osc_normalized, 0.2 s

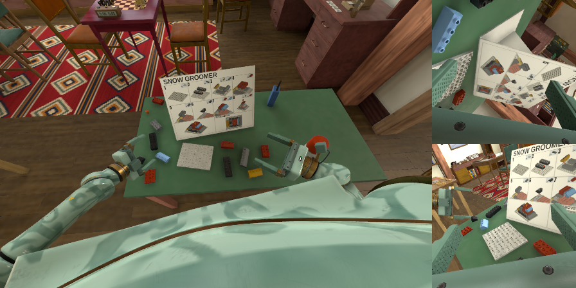R 301 -229 234, 70 71 -7, 70 -71 -8, 110. L 451 193 127, 71 -57 -42, 54 4 84, 110. Base. Camera 113 -15 686, 47 -11 -88, -23 -97 0

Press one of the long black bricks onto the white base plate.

[0.000, 0.000, 0.000, 0.000, 0.000, 0.000, -1.00, 0.149, 0.021, -0.012, 0.525, -0.228, -0.219, -1.00, 0.000, 0.000, 0.000]
